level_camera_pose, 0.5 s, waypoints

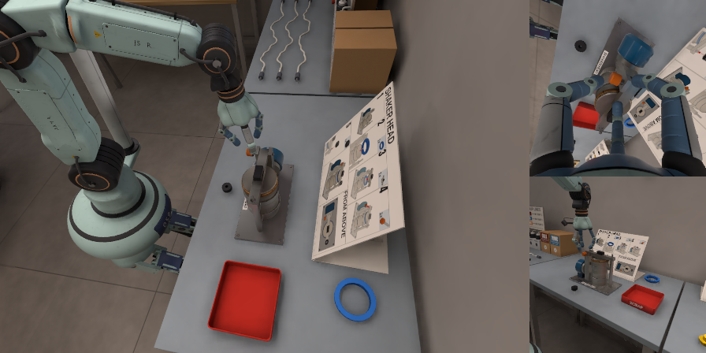R -91 521 489, 10 100 -2, 98 -10 -17, 46, tips 0 -31 146, 27 16 147, -27 15 146. Camera 731, -8 81 58, 100 9 0
R477630372510600498598490483046t500500500i500500500m500500500

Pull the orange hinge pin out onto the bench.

R477639372510600498598490482032t500508498i490494497m510495497
